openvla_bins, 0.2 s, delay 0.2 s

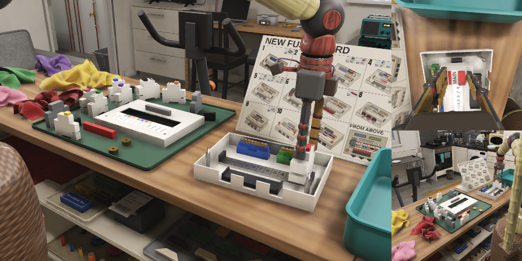R 242 33 840, 0 90 43, -48 37 -79, 44. Base. Camera 480, 0 -91 -42

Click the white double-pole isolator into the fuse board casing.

128 131 129 128 128 128 58 128 128 128
